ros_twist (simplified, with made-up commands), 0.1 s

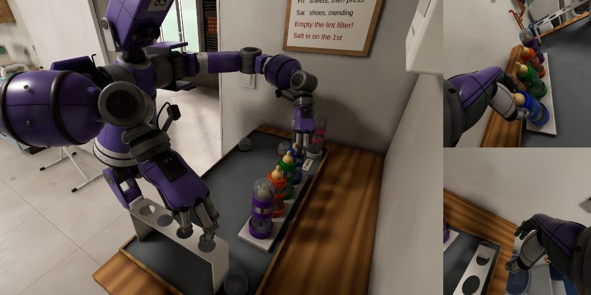R 526 -317 1144, 0 1 -100, 98 -17 0, 64, tips 15 7 124, 24 86 125, 6 86 126, -10 40 66. L 575 182 1044, 2 -2 -100, -48 88 -2, 43, tips 21 -16 124, 23 -73 125, 5 -74 124, -10 -42 56. Base. Camera 733 -527 1477, -47 71 -53, 84 54 -2

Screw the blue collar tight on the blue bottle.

right_twist: {linear: {x: 0.000, y: 0.000, z: 0.000}, angular: {x: 0.00, y: 0.00, z: 0.00}}
right_gripper: {position: 0.064}
right_thumb: {thumb_x: 0.000, thumb_y: 0.000, thumb_z: 0.000}
right_index: {index_x: 0.000, index_y: 0.000, index_z: 0.000}
right_middle: {middle_x: 0.000, middle_y: 0.000, middle_z: 0.000}
right_ring: {ring_x: 0.000, ring_y: 0.000, ring_z: 0.000}
left_twist: {linear: {x: 0.000, y: 0.000, z: 0.000}, angular: {x: -0.04, y: -0.04, z: -0.62}}
left_gripper: {position: 0.027}
left_thumb: {thumb_x: 0.000, thumb_y: 0.000, thumb_z: 0.000}
left_index: {index_x: 0.000, index_y: 0.000, index_z: 0.000}
left_middle: {middle_x: 0.000, middle_y: 0.000, middle_z: 0.000}
left_ring: {ring_x: 0.000, ring_y: 0.000, ring_z: 0.000}
cmd_vel: {linear: {x: 0.000, y: 0.000}, angular: {z: 0.00}}
